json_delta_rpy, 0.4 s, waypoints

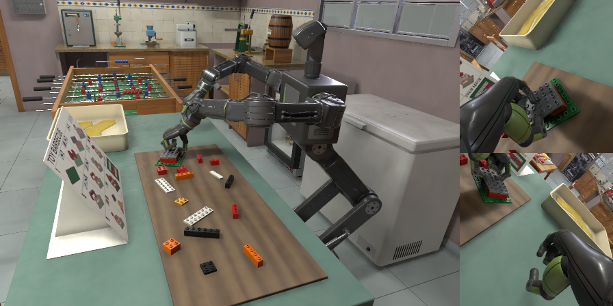R 487 -226 87, 0 0 -100, 94 34 0, 13, tips 17 27 107, 17 67 108, 6 43 74, -10 40 67, -22 39 60. L 580 43 43, 0 -1 -100, -96 29 0, 13, tips 18 -28 107, 18 -66 107, 6 -45 63, -10 -43 56, -22 -42 51. Base. Camera 606 1222 581, -19 -89 -42, -98 19 4

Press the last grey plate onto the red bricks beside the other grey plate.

{"right": {"position": {"x": -0.3, "y": 0.0, "z": 0.2}, "rotation": {"roll": -0.1, "pitch": 0.0, "yaw": 0.0}, "thumb": {"thumb_x": 0.0, "thumb_y": -0.1, "thumb_z": 0.0}, "index": {"index_x": -0.7, "index_y": -0.1, "index_z": 0.2}, "middle": {"middle_x": -0.3, "middle_y": 0.2, "middle_z": -0.2}, "ring": {"ring_x": 0.0, "ring_y": 0.0, "ring_z": 0.1}, "little": {"little_x": 0.7, "little_y": -0.4, "little_z": -0.5}}, "left": {"position": {"x": -21.5, "y": 5.1, "z": 1.5}, "rotation": {"roll": 0.7, "pitch": 0.4, "yaw": 0.0}, "grip": 0.14, "thumb": {"thumb_x": -1.0, "thumb_y": 0.4, "thumb_z": -0.6}, "index": {"index_x": -1.0, "index_y": -1.4, "index_z": 0.0}, "middle": {"middle_x": 0.0, "middle_y": 1.0, "middle_z": 8.7}, "ring": {"ring_x": 0.1, "ring_y": 2.4, "ring_z": 7.3}, "little": {"little_x": 0.8, "little_y": 1.8, "little_z": 7.1}}, "base": {"forward": -0.1, "left": 0.2, "turn_left": 0.0}}
